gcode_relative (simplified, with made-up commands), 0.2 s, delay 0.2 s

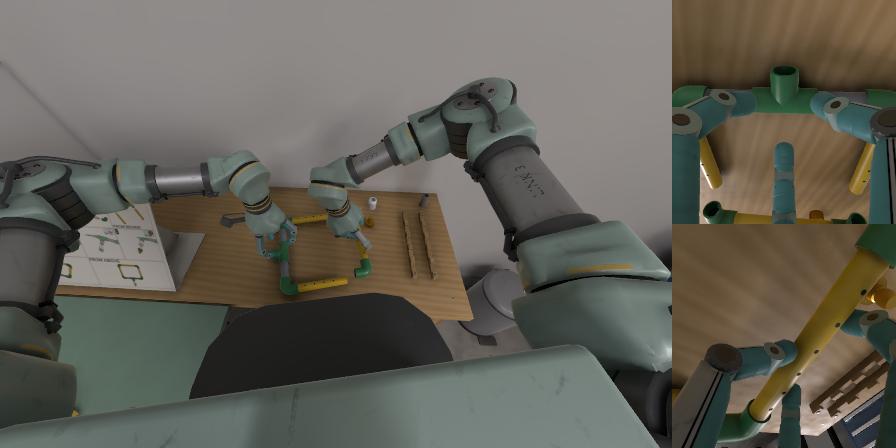R 464 -103 46, 5 -30 -95, 0 -96 30, 56, tips 0 3 140, 42 31 147, -41 33 146. L 453 116 69, -5 -5 -100, 83 55 -7, 48, tips 0 32 147, 28 -16 147, -28 -16 147. Base. Head -7 53. Camera 101 -8 601, 60 -7 -80, -12 -99 0

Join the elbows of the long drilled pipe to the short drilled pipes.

T1 G91 G1 X-0.7 Y2.9 Z-5.8 A0.0 B0.0 C0.0 S40.9
T2 G91 G1 X0.0 Y0.0 Z0.0 A0.0 B0.0 C0.0 S48.9
